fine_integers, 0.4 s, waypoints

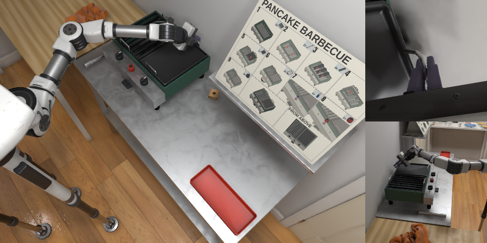R 971 -214 170, 73 -17 -66, 64 -17 75, 6. Base. Camera 158 -706 1133, 39 27 -88, 58 -82 0
97122,-21425,16961,18890,14652,6798,562,0,0,0

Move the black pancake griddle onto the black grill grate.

96793,-21201,17786,20212,15816,5664,43,-1,-1,0
